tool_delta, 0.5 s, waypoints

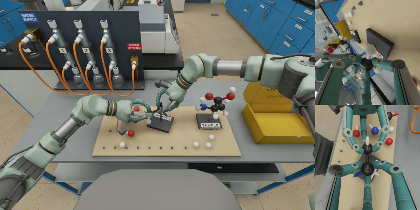R 19 500 425, -51 86 -8, 28 26 92, 28, tips 0 -22 145, 19 11 145, -18 11 145. L -43 524 415, 85 48 23, -43 87 -23, 26, tips 0 19 143, 20 -11 145, -17 -13 145. Base. Head 0 48. Camera 1386, 0 75 66, 100 0 0

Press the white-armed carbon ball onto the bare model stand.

R501500496500500500486t500533479i463475467m536478469 L501495505500500500485t499469478i462521471m536526468 B500500500
